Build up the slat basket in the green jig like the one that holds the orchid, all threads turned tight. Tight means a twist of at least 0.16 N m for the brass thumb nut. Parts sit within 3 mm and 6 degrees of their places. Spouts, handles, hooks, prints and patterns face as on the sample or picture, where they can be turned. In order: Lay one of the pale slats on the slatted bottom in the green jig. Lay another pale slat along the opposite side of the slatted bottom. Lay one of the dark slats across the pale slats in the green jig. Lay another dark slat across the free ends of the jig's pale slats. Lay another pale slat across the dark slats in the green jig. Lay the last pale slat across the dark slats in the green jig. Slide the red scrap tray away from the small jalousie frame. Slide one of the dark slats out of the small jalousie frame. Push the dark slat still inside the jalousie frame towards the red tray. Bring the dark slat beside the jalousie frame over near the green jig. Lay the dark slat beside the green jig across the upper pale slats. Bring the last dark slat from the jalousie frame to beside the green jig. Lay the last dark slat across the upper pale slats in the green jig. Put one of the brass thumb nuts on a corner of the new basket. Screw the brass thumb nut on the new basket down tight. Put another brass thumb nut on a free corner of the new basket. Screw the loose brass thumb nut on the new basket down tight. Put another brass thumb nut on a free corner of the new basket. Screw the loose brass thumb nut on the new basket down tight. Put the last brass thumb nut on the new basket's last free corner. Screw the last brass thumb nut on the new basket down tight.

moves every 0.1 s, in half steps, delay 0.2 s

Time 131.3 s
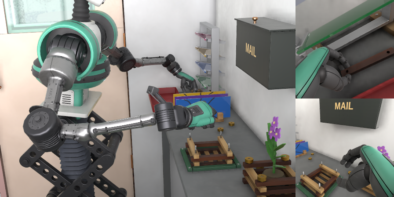C516 R536599533511571570586458529032t515523625i524571626m506570625r490540566l478539559e429587498 L550647768502597475400501495013t516466623i524437625m506437624r490459557l478459552e467585725

L496498503500490502500
L490500511500480500500r499498499
L488500517500470500500
L485500522500458500500
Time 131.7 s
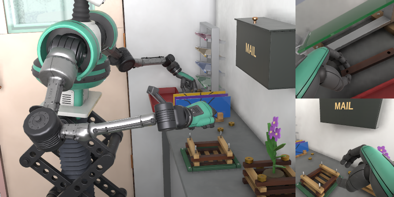C516 R536599533511571570586458529032t515523625i524571626m506570625r490540566l478539559e429587498 L550646769503597475401500490013t516466623i524438625m507438625r490458556l478458551e463587725

L484500526500452500500
L485500524500452500500
L489500521500454500500
L491500519500454500500
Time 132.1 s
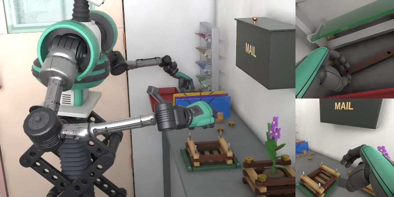C516 R536599533511571570586458529032t515523625i524571626m506570625r490540566l478539559e429587498 L547647775511597478410500457013t516466623i524438625m507438625r490457556l478458551e453591725

L494500517500456500500
L496500512500472500500
hold
L500500500500498500500
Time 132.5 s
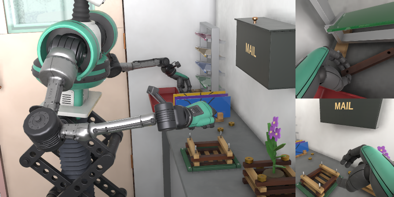C516 R536599533511571570586458529032t515523625i524571626m506570625r490540566l478539559e429587498 L545647778517597481425500434013t516466623i524438625m507438625r490457556l478458551e449593724

hold
hold
L500498502500490500500
L500498502498480500500
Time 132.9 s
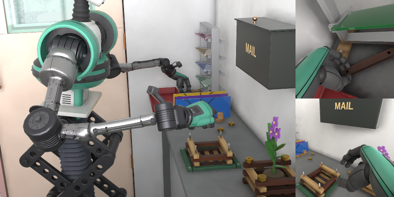C516 R536599533511571570586458529032t515523625i524571626m506570625r490540566l478539559e429587498 L545647778517597482427500432013t516466623i524438625m507438625r490457556l478458551e449593723

L500498502498472500500
L500498502500466500500
L502498502500462500500
L502498502500462500500
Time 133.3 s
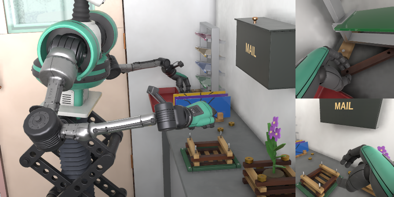C516 R536599533511571570586458529032t515523625i524571626m506570625r490540566l478539559e429587498 L545646779520597484438499421013t516466623i524438625m507438625r490457556l478458551e449595721

L502500500500466500500e508512489
L502500498502468500500
L503500494500472500500
L505498493500476500500
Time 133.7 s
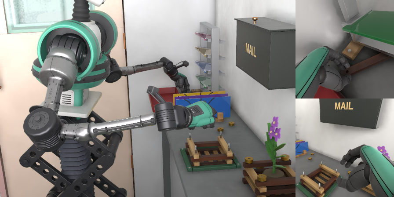C516 R536599533511571570586458529032t515523625i524571626m506570625r490540566l478539559e429587498 L546646779524597491464500407013t516466623i524438625m507438625r490457556l478458551e450598719

L509498493500482500500
L511500491500488500500
L509500495
hold
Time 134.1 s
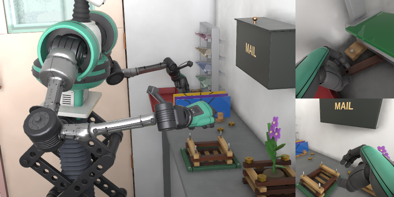C516 R536599533511571570586458529032t515523625i524571626m506570625r490540566l478539559e429587498 L548646778525597494477500403013t516466623i524438625m507438625r490457556l478458551e454600716

hold
hold
L502498500
L506498499500498500500t502484495l500500499
L508498497
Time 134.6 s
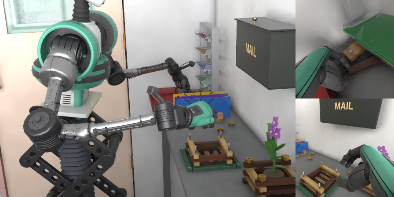C516 R536599533511571570586458529032t515523625i524571626m506570625r490540566l478539559e429587498 L548646778525597494478500402013t516466623i524438625m507438625r490457556l478458551e454600716

L510500497500498502500
L508500497
L508498497
L506500497500502500500
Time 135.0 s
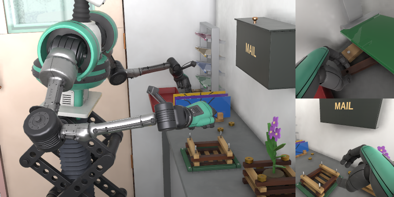C516 R536599533511571570586458529032t515523625i524571626m506570625r490540566l478539559e429587498 L550646777524597494479500402013t516466623i524438625m507438625r489457556l478458550e457600716

L506500497500504500500
L506500497500506498500
L507498495500510498500
L504498497500508500500
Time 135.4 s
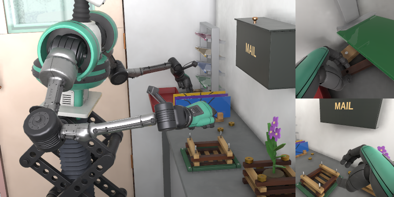C516 R536599533511571570586458529032t515523625i524571626m506570625r490540566l478539559e429587498 L552646777524597494477500403013t516466623i524438625m507438625r489457556l478458550e458599716

hold
hold
L500500498500504500500
L501500496500508500500
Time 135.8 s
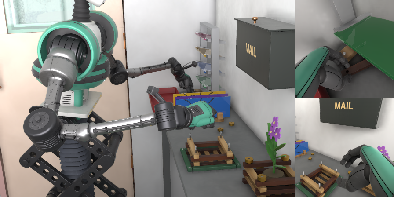C516 R536599533511571570586458529032t515523625i524571626m506570625r490540566l478539559e429587498 L552646776524597493473500404013t516466623i524438625m507438625r489457556l478458550e457599716

L498498500500510498500
L495498507500510498500
L490500511500512500500
L488500513500512500500
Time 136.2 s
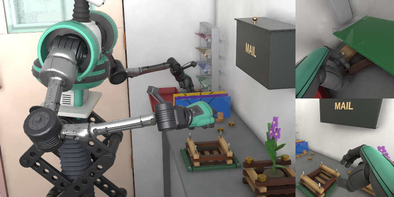C516 R536599533511571570586458529032t515523625i524571626m506570625r490540566l478539559e429587498 L552646776524597492467500406013t517466623i524438625m507438625r489457556l478458550e456599717

L486500512500512500500
L486500512500514500500
L488498511500514500500
L489498507500512500500
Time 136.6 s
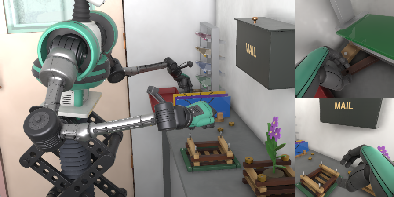C516 R536599533511571570586458529032t515523625i524571626m506570625r490540566l478539559e429587498 L549646779523597489457500410013t517466624i524437625m507438625r489457556l478458550e453597719

L491498505500512500500
L493498505500512500500
L493500505500512500500t499484494m499507497
L496500503498514500500
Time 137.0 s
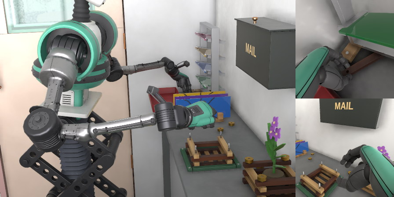C516 R536599533511571570586458529032t515523625i524571626m506570625r490540566l478539559e429587498 L547646780522597488450500413013t517466624i524437625m507439624r489457556l478458550e451596721

L496500501498514500500
L496498499500514500500
hold
hold
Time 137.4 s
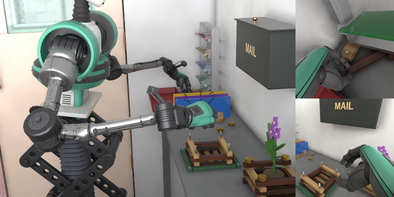C516 R536599533511571570586458529032t515523625i524571626m506570625r490540566l478539559e429587498 L547646780520597485442500419013t517466623i524437625m506438625r489457556l478458550e450595722

hold
L499500496500510498500
L497502490500518498500
L498500488500520500500
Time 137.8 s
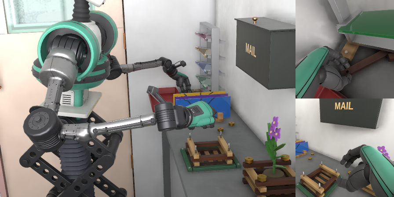C516 R536599533511571570586458529032t515523625i524571626m506570625r490540566l478539559e429587498 L546646780520597484439500421013t516466623i524437625m506438625r489457556l478458550e450594722

L500500484500516500500
L500500482
L503500480500504500500
L505498476
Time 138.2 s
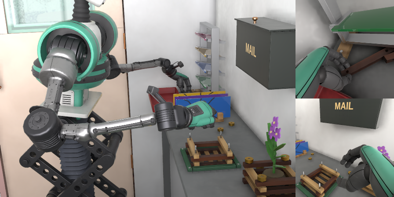C516 R536599533511571570586458529032t515523625i524571626m506570625r490540566l478539559e429587498 L546646776519597483430501428013t516466623i524437625m506438625r489457556l478458550e448594723

L505500474500502500500
L505500474
L507500475
L509498475
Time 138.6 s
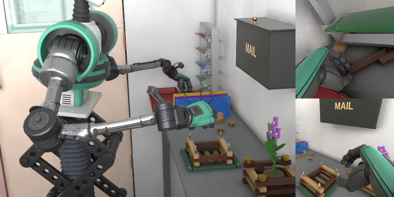C516 R536599533511571570586458529032t515523625i524571626m506570625r490540566l478539559e429587498 L547647771518597483429501429013t516466623i524437625m506438625r489457556l478458550e447596722

L509498475498498500500
L509500475498496500500t499484494
L511500475500494500500
L511500479500494500500
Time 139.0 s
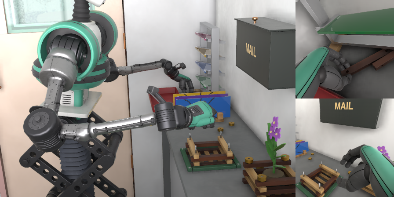C516 R536599533511571570586458529032t515523625i524571626m506570625r490540566l478539559e429587498 L549647766519597482431500428013t516466623i524437625m506438625r489457556l478458550e446597720

L511498481500494500500e503502496
L508498487
L505498491500498500500
L503500494
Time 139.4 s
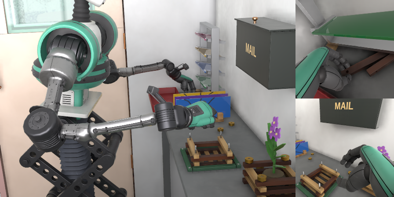C516 R536599533511571570586458529032t515523625i524571626m506570625r490540566l478539559e429587498 L551646762519597483434500425013t516466623i524437625m506438625r489457556l478458550e447598719

hold
hold
hold
L494500499
L488498498
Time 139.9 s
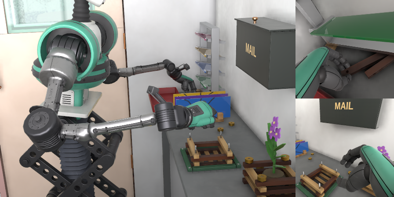C516 R536599533511571570586458529032t515523625i524571626m506570625r490540566l478539559e429587498 L552647762519597483434500425013t516466623i524437625m506438625r489457556l478458550e447599718

L484500500500502502500
L484500500
L486498498
L486500498500502500500
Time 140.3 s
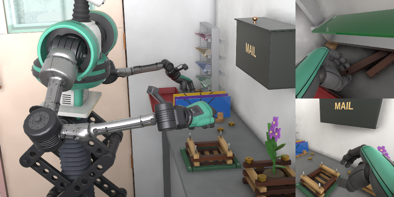C516 R536599533511571570586458529032t515523625i524571626m506570625r490540566l478539559e429587498 L549647762518597483433500425013t516466623i524437625m506438625r489457556l478458550e445599719

hold
hold
hold
hold
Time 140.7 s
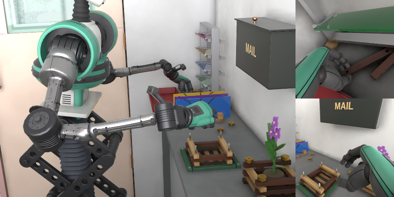C516 R536599533511571570586458529032t515523625i524571626m506570625r490540566l478539559e429587498 L547647761518597483433500426013t516466623i524437625m506438625r489457556l478458550e443599719

L498498512500506498500
L495496526500512498500
L493496537500520500500
L495494540500524500500
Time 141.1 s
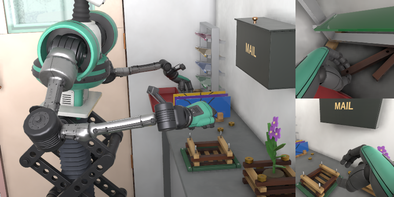C516 R536599533511571570586458529032t515523625i524571626m506570625r490540566l478539559e429587498 L547646765518597482428500430013t515466623i524438625m506438625r489457556l478458550e443597720

L495486536500526500500
L492476527502526498500
L488460517503524496500
L482448502505522495500
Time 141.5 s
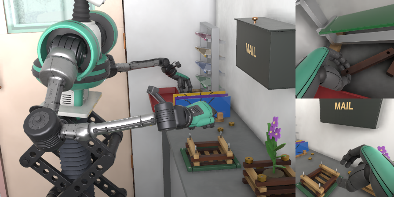C516 R536599533511571570586458529032t515523625i524571626m506570625r490540566l478539559e429587498 L546644771515597480418501443013t515466623i524438625m506438625r489457556l478458550e445592725

L476434487506524489500
L469426472506524485500
L468422453509526481500
L468422437509528477500
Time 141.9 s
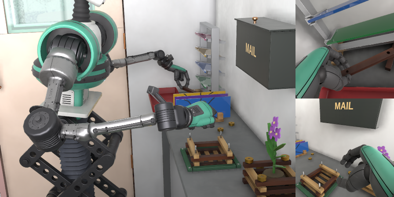C516 R536599533511571570586458529032t515523625i524571626m506570625r490540566l478539559e429587498 L541631769519596481410509459013t515466623i524438625m506438625r489457556l478458550e437591726

L472432422508530473500
L478444408506530469500
L487460399504530468500
L494476392504528468500
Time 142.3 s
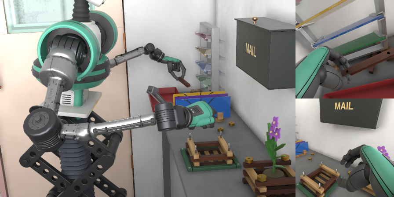C516 R536599533511571570586458529032t515523625i524571626m506570625r490540566l478539559e429587498 L536616753534593483407530480013t515466623i524438625m506438625r489457556l478458550e424596718

L501488389502528472500
L503496387499526476500
L505498388497526477500
L507500388496524481500
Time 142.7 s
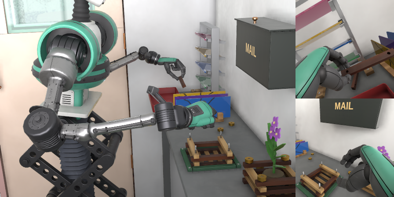C516 R536599533511571570586458529032t515523625i524571626m506570625r490540566l478539559e429587498 L536612727549584476414551501013t515466623i524438625m506437625r489457556l478458550e418603707

L509500388498524486500
L509500388499522492500
L511500388498522498500
L511500388500522502500
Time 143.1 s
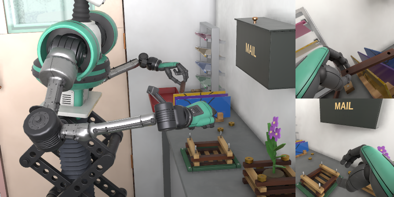C516 R536599533511571570586458529032t515523625i524571626m506570625r490540566l478539559e429587498 L537612702551579467420558514013t515466623i524438625m506437625r489457556l478458550e417607699

L513500389501522506500
L513500389503522510500
L513500391502522512500
L515500391504520517500
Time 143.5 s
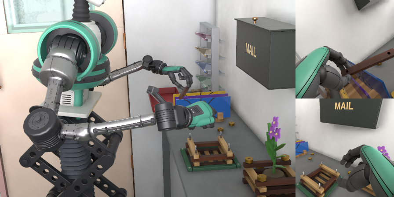C516 R536599533511571570586458529032t515523625i524571626m506570625r490540566l478539559e429587498 L539613681543582461420554526013t515466623i524438625m506437625r489457556l478458550e420607700

L519506391507518521500
L522516394513518526500
L525536402514520530500t502484494i498508497m500509496
L528552413516518530500e600508489
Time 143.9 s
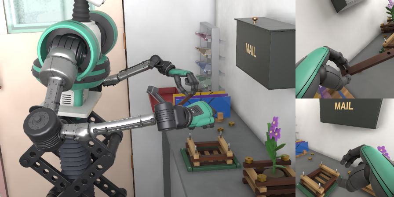C516 R536599533511571570586458529032t515523625i524571626m506570625r490540566l478539559e429587498 L542615658524589462418540541013t515466623i524438625m506437625r489457556l478458550e434609704

L527570431518516531500e592508478
L527580447518514531500e582504473
L525582465517512526500
L519574476513508520500
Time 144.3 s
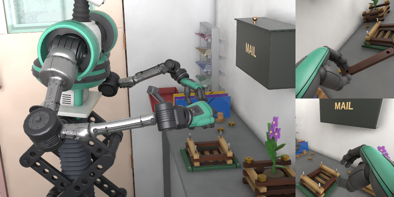C516 R536599533511571570586458529032t515523625i524571626m506570625r490540566l478539559e429587498 L547629643499596472417514554013t516466623i523438625m507438624r489457556l478458550e454610700

L512562487510504513500
L507548495507502509500
L502532498
L500520500
